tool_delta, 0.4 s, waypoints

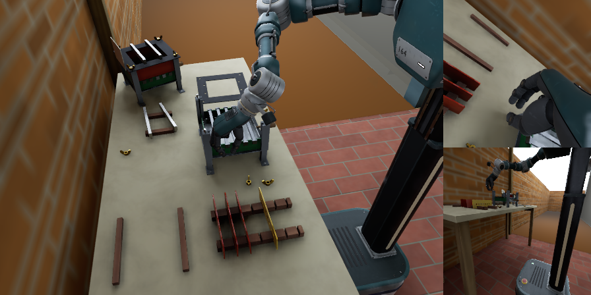R -10 626 658, -2 100 0, -99 -2 -16, 13, tips 15 33 124, 23 60 125, 6 61 125, -10 40 66, -21 39 60. Base. Camera 1594, -3 68 73, 100 4 0

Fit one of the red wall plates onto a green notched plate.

R646484566498501498501t500500500i500500500m500500500r500500500l500500500 B500500500
